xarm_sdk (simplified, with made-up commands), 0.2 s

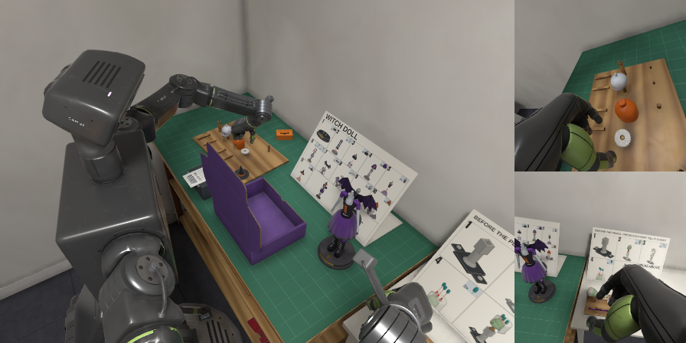R 463 -342 344, 1 48 -88, 100 0 1, 17, tips 15 24 124, 16 69 126, 6 43 75, -10 40 66, -21 39 60. L 460 528 110, 11 12 -99, 71 -71 0, 31, tips 15 -15 125, 15 -78 125, 7 -44 74, -10 -40 66, -22 -39 60. Base. Camera 142 -552 954, 24 70 -68, 94 -33 -1
right.set_servo_cartesian([463.2, -341.5, 344.0, 179.2, -28.9, 90.2])
right.set_gripper_position(151)
right.move_thumb(15.0, 24.0, 124.5)
right.move_index(15.5, 68.7, 125.6)
right.move_middle(6.5, 43.4, 74.8)
right.move_ring(-10.0, 40.2, 66.5)
right.move_little(-20.9, 38.6, 59.6)
left.set_servo_cartesian([460.0, 528.0, 110.0, -179.8, -9.3, 44.9])
left.set_gripper_position(270)
left.move_thumb(15.1, -15.1, 124.7)
left.move_index(15.3, -77.8, 125.4)
left.move_middle(6.6, -43.5, 74.0)
left.move_ring(-10.2, -40.1, 65.7)
left.move_little(-21.7, -38.5, 60.3)
base.move(0.0, 0.0, 0.0)

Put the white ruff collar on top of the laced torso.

right.set_servo_cartesian([463.2, -341.5, 344.2, 179.3, -28.9, 90.2])
right.set_gripper_position(147)
right.move_thumb(15.4, 24.6, 124.8)
right.move_index(15.4, 68.9, 125.6)
right.move_middle(6.4, 43.3, 75.0)
right.move_ring(-10.0, 40.3, 66.8)
right.move_little(-20.6, 38.6, 59.5)
left.set_servo_cartesian([458.7, 541.9, 84.4, -179.8, -9.3, 46.7])
left.set_gripper_position(271)
left.move_thumb(15.2, -15.2, 124.7)
left.move_index(15.4, -77.8, 125.4)
left.move_middle(6.5, -43.9, 73.7)
left.move_ring(-10.2, -40.0, 65.8)
left.move_little(-21.3, -38.6, 60.6)
base.move(-0.1, 0.2, 0.0)
